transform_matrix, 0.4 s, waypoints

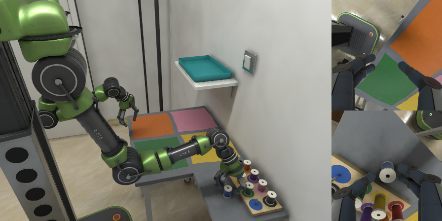R 579 -353 43, 0 0 -100, -53 85 0, 43, tips 0 -31 145, 12 30 146, -12 30 147. L 328 191 132, 0 0 -100, 94 34 0, 46, tips 0 32 146, 12 -31 147, -12 -31 147. Base. Camera 106 -830 777, 34 80 -50, 91 -41 -3
right matrix: -0.845 -0.535 0.000 0.579 -0.535 0.845 0.004 -0.353 -0.002 0.004 -1.000 0.043; gripper: 0.043; thumb: 0.000 -0.031 0.145; index: 0.012 0.030 0.146; middle: -0.012 0.030 0.147
left matrix: -0.345 0.939 0.000 0.328 0.939 0.345 0.001 0.191 0.001 0.000 -1.000 0.132; gripper: 0.046; thumb: 0.000 0.032 0.146; index: 0.012 -0.031 0.147; middle: -0.012 -0.031 0.147
base: 0.000 0.000 0.000

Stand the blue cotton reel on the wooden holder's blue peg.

right matrix: -0.845 -0.535 0.000 0.579 -0.535 0.845 0.004 -0.353 -0.003 0.003 -1.000 0.042; gripper: 0.034; thumb: 0.000 -0.026 0.145; index: 0.012 0.026 0.146; middle: -0.012 0.025 0.147
left matrix: -0.345 0.939 0.000 0.328 0.939 0.345 0.001 0.191 0.001 0.001 -1.000 0.132; gripper: 0.047; thumb: 0.000 0.033 0.146; index: 0.012 -0.031 0.146; middle: -0.012 -0.031 0.146
